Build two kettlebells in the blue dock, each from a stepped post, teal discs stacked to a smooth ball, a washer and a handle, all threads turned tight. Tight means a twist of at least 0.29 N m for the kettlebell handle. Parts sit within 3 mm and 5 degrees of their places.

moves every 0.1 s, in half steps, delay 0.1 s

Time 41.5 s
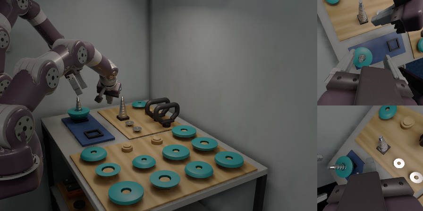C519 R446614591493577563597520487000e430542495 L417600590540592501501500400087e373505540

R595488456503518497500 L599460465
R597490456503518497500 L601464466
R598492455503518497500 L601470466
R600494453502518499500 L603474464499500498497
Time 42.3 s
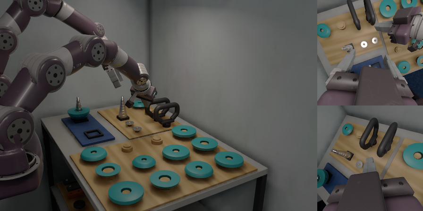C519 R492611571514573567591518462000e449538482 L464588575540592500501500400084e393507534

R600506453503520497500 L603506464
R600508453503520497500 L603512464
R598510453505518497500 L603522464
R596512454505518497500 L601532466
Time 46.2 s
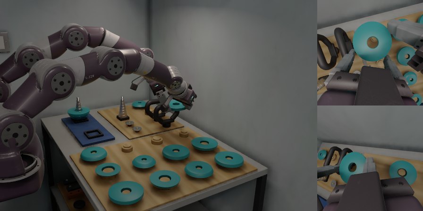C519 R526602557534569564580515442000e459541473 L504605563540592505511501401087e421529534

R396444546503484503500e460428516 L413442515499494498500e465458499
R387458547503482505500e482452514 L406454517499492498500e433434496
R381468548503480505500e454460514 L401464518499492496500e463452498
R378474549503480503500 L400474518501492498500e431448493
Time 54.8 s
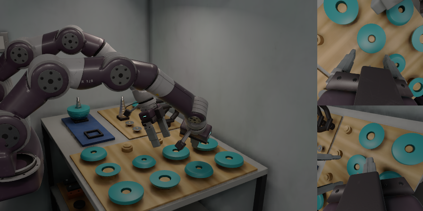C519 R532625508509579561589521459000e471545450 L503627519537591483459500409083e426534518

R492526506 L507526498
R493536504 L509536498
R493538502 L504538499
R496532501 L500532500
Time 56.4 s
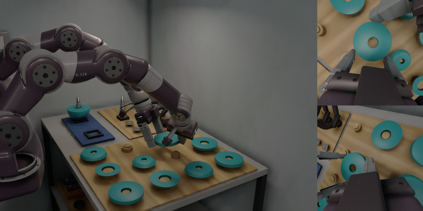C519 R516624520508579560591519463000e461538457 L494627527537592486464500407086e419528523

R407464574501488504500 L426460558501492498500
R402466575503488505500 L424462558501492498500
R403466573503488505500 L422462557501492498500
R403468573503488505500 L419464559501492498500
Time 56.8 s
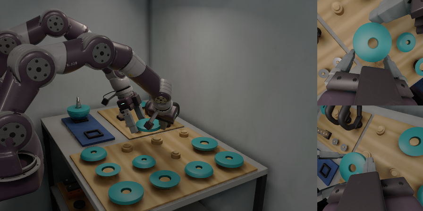C519 R499617535504580561593519469000e452532463 L477619540538592488471500404087e406518527

R405468573501488504500 L421466559501492498500
R405470573501486504500 L421468559501492498500
R405470573503486503500 L421468559499492498500
R404472571503488503500 L422472557498492499500
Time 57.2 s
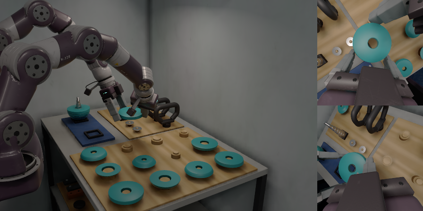C519 R481611550499580560595519476000e443529470 L459613553539591491477500403086e393512530

R404472571501488504500 L422472557500492500500
R401474572501488504500 L421474559501492498500
R403474573503488505500 L421476559501492498500
R402474570503488505500 L422478557501492498500
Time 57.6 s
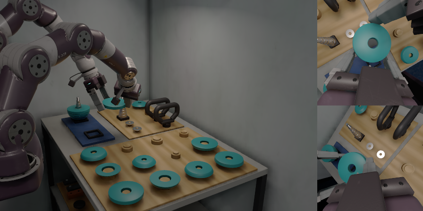C519 R463607565496580560597518483000e436528478 L440608567540591493484500401086e382508533

R402474568503488505500 L422478557501492498500
R402478570501486504500 L422480557500490500500
R402480570501486504500 L424482558500490500500
R402482570503488505500 L423486560501492498500
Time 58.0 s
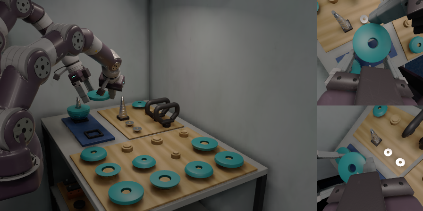C519 R445603581491580559598519490000e429532486 L422604580540592496492500400086e374507535

R402486570503488505500 L423488560502492499500
R403492566503488505500 L424496556502490499500
R409500560503488505500 L430504551501492498500
R430510543 L452512539500494500500
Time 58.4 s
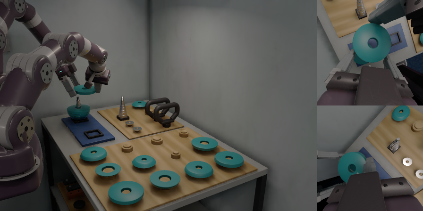C519 R427602595486580558598519497000e422542496 L404603593540591500499500400086e368509541

R454516525503494505500 L476518520
R473508509 L494510507
hold
hold
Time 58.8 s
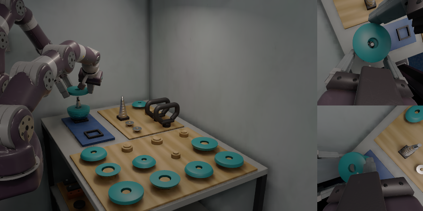C519 R421605601484580558598519500000e420547499 L398607598540592500501500400086e367510544

hold
R486496498
hold
hold
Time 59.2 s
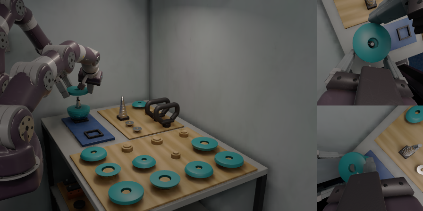C519 R421605601484580559598520500000e420548499 L398607598539592501501500400086e366510544

hold
R485508494 L506510493
R486524492 L507526491
R485544494 L507544491
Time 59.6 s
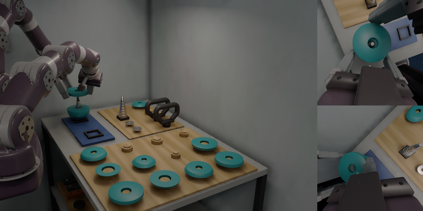C519 R421608600484579559598520500000e420548499 L398610598539592501501500400086e367511545

R485556494 L506558493
R487556496 L506556493
R487546496 L505546495
R487532496 L505532495
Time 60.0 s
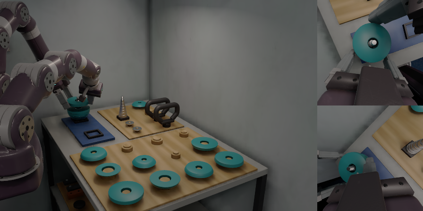C519 R421619600484580558598520500000e420552500 L398621598540592500501500400086e367516550

R487518496 L505520495
R487510496 L505510495
R486504498
L505504495
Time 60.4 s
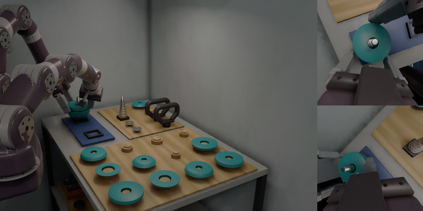C519 R421623600484579559598520500000e420555501 L398624597540592501501501400086e368519552

hold
R488504497 L504504495498500499505
R494504498 L495504496
R501504498 L483502495
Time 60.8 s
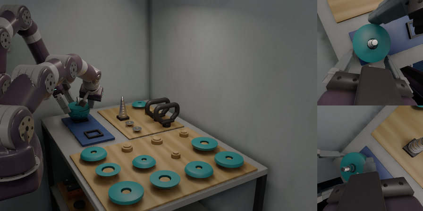C519 R421623600483579559598520500000e421556501 L398625597540591501501501400091e368519552

R507504498 L476500496
R511500497500500500500 L478494498
R512486495 L487474496
R510466493 L498448493500502500500
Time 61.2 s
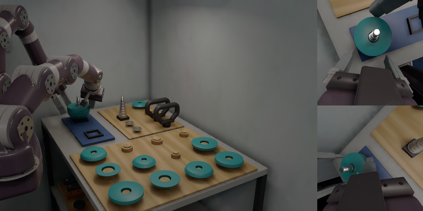C519 R422623600483579558598521501000e422556501 L394624597541591500501500400091e366519552

R512458472500504500500 L511424474500506500500
R517462445498510501500 L523412455500510500500
R527474418498514501500 L534426431500514500500
R536488400498516501500 L543448414500518500500
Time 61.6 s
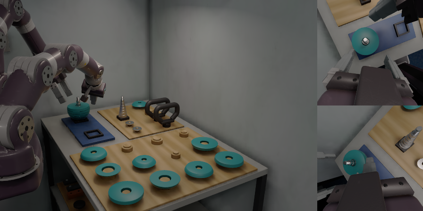C519 R426615590486579559597522494000e423541493 L398607589540592498494501400091e366508538

R540498393495518503500e506462464 L548468410498520499500e511466447
R541504391495518503500 L548484410498520499495e511468460
R541506389495518503500 L547496407498520499500
R539508388495518503500 L547500407499520498500
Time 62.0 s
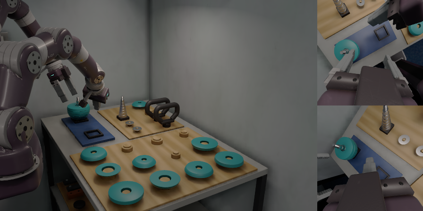C519 R435615567492580559595523481000e424530477 L408604569539592493480501402086e368502527

R539510390495518503500 L547504407499520498500
R539510390494518500500 L547506407498520499496
R539512390494518500500e503472438 L545512407498520499500
R539512388495518503500e503478438 L545516407499520498500
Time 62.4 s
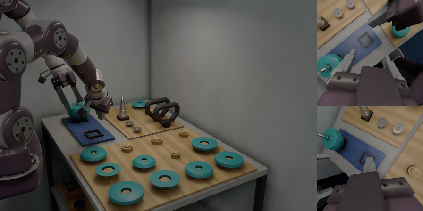C519 R443617546498581558592524469000e424526466 L417605552538592487468500405082e369501521

R541512391495520503500 L547516407499520498500
R541512391495520503500e498484441 L547518407498520499496
R541512391495518503500e502480449 L544520408500520500500
R541514391495518503500e504478455 L544522408498520499500
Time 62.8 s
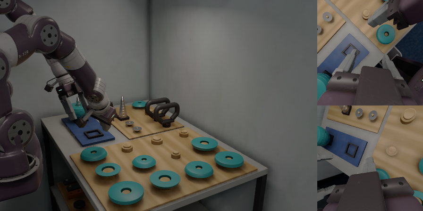C519 R452620520505583556586525455000e424521449 L428610530535592482453500412078e373503516

R543512391496518501500e508474463 L546524409499520498500
R543512391494520500500e512472470 L546524409499520498500
R541512391493520502500 L544526408498520499500
R541512391495518503500e505490483 L546528411499518498500e578504487
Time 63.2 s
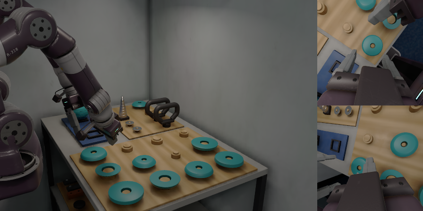C519 R460622500510584553579525444000e425517442 L437615513532592477442500419078e379505514

R541512389496518501500e528480475 L546528409499518498500e557496495
R543512390496520501500e536478477 L546530411498520499500e560526469
R541510391495520503500e520490487 L546530411498520499500e559530467
R539510397493518502500 L543530414499518498500e554532463
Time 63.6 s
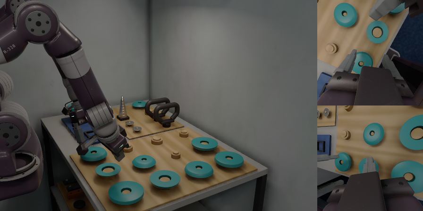C519 R468624476516586549570525434000e430513436 L447622494529592473431500428078e394508510

R531510411494514500500 L534524429499516498500
R522506436496512501500 L525516447499512498500
R512502466 L512508472
L502500492498502499500
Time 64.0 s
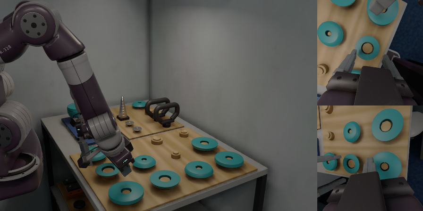C519 R475626459519587546563525426000e434513429 L454627480526592470424501435078e404514502

hold
hold
B500501500
B500508500
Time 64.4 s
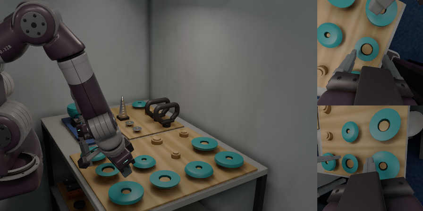C519 R475626459519587545563524426000e434513429 L454627480526592469424500435078e404514502

B500521500
B501536501
R493496509 L493498509 B501548501
B501555501
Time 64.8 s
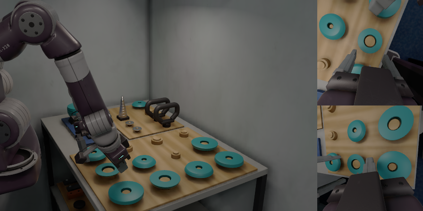C519 R468626472519587545563524426000e426513442 L447627492526592469424500435078e397514515

B501558500
B501556500
B501550501
B501539501
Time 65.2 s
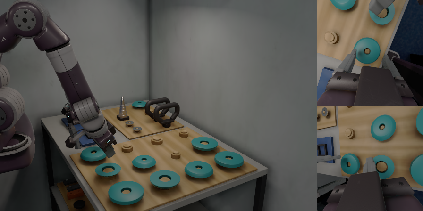C519 R457626491519587545563524426000e418513458 L437627512526591469424500435078e388514531

B501526500
B500511500
hold
hold
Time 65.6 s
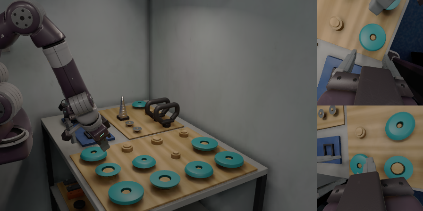C519 R453626499519587545563524426000e412513468 L432627520526591469424500435078e383514541

hold
hold
hold
hold
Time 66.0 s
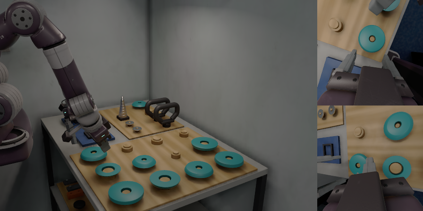C519 R453626499519587545563524426000e412513468 L432627519526591469424500435078e383514541

hold
hold
hold
hold
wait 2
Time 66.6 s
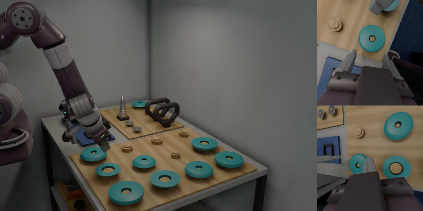C519 R453626498519587545563524426000e412513468 L432627519526591469424500435078e383514541

R496512501 L502512494
R493528502e520516504 L508528488
R493536502 L507536490
R496538501e526526505 L504538495e509518498
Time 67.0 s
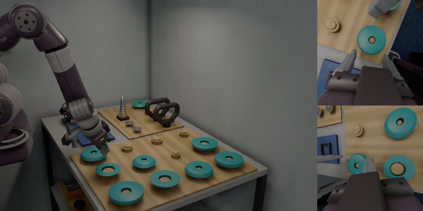C519 R452630499519587545563524426000e414515468 L434631517526592469424500435078e384517540

R498534501 L501534498
R498528501e526518505 L501528498
R493514504e517506507 L504514495
R490504507 L507504490
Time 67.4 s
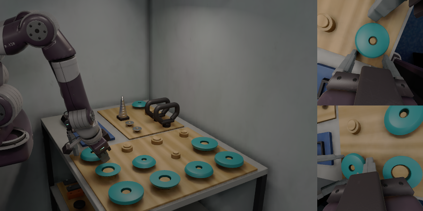C519 R452637499519587545563525427000e420521469 L434638517526591469424500435078e387523539

R489498509 L508498488
R491494510 L507494490
R490480512e495484505 L507478491e501498496
R489464518502498501500 L503460497497500497500
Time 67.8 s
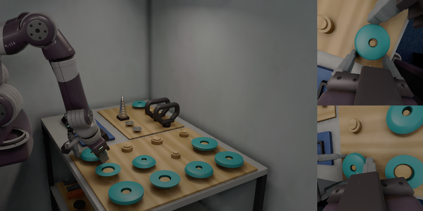C519 R451637500519588544563523426000e419521470 L435639515525592471425500434080e389524538

R479448544502490501500 L492442521497492497500
R471440575503482503500 L481432546497486497500
R465440596503478503500 L474432563497482497500
R460446603503474503500 L471440573497478497500
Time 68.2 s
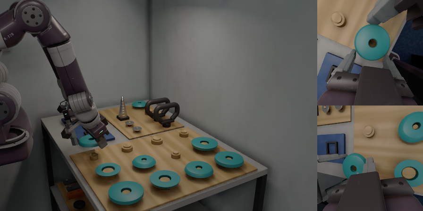C519 R448626510516588545569522431000e414512474 L431627523528592473430500428081e382515541

R459450607505472504500 L468446576499476498500
R457454606505472504500 L468450578499476498500
R457456606505472504500 L469454579499476498500
R455458608505472504500 L469456579499474498500
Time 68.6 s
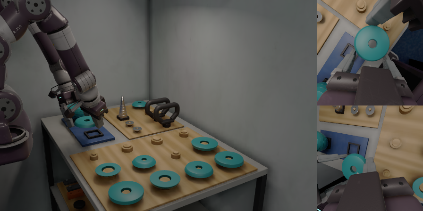C519 R442616531508588546581522445000e411505482 L423617541533592478444500417082e369506549

R455460608505474505500 L469458579501474498500
R453462607505472505500e497498524 L469462581501474498500e460472516
R453466607503472505500 L471466581501474498500
R452468605503472505500 L471468581499474498500
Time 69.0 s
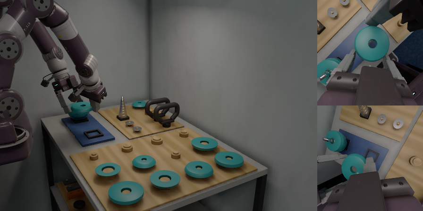C519 R434608556498588547590522463000e409504493 L414608561537592485464500407082e356498554

R452470605503472505500 L470470583501476498500
R452474605503472505500 L470474583501474498500
R452480605503472505500 L470480583501472498500
R450486604503472503500 L470486583501474496500
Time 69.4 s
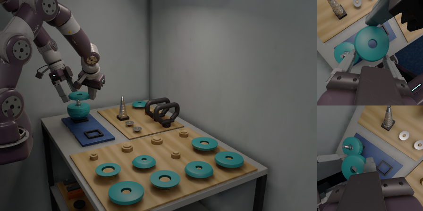C519 R428603576489588546595522479000e409507502 L406604577539592491480499402082e351496556

R451496600503474503500 L473496582501474496500
R453504593503476505500 L474506576502476499500
R461512570503480505500 L482512557502482501500
R472514542503488503500 L490512537501488498500
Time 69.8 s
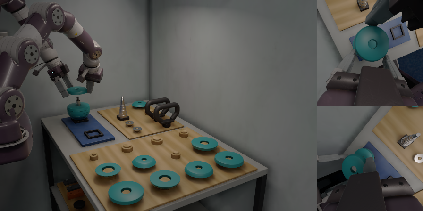C519 R421604597481588543597523497000e409516516 L399605594540592499497500400082e350497560

R481508517503494503500 L500506516
hold
hold
hold
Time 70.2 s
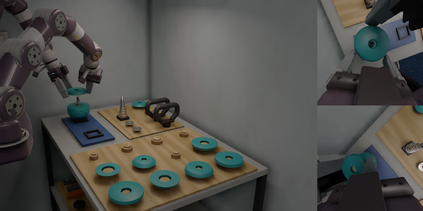C519 R419606601480588543597522501000e409520520 L398607597540592500501500400082e351498564

L506494500
hold
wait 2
R491516495 L511512499
R495536496 L513532499
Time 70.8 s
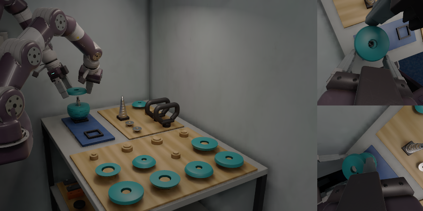C519 R419606601480588544597522501000e409520520 L398607598540592500501500400082e351498564

R492554498 L511548499
R490560497 L508554500
R489548495 L505544497502500499500
R489530495 L505526497
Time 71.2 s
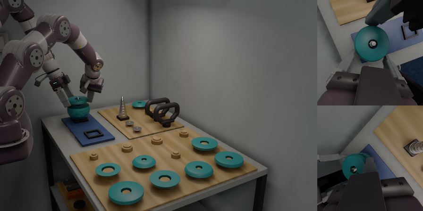C519 R419618601479588543597523501000e411525524 L399619598540592500501499400083e355505570

R489514495 L505508497
R489508495
hold
hold
R495504495 L494500498498500499510
